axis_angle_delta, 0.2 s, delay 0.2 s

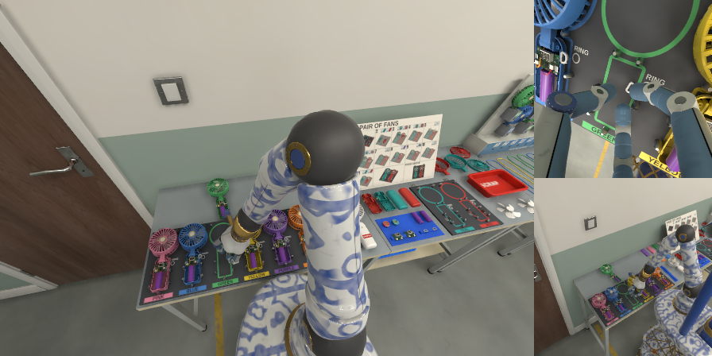R 363 205 41, 11 37 -92, -22 -89 -39, 17, tips 0 -16 147, 14 9 147, -14 8 147. Base. Camera 40 134 731, 67 -14 -73, -20 -98 0

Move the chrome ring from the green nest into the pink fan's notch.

position: 0.7 0.5 -0.3; rotation: -0.15 0.13 0.98 2.1; gripper: 1.7; thumb: 0.0 0.0 0.0; index: 0.1 0.1 0.0; middle: 0.0 0.0 0.0
base: 0.0 0.0 0.0
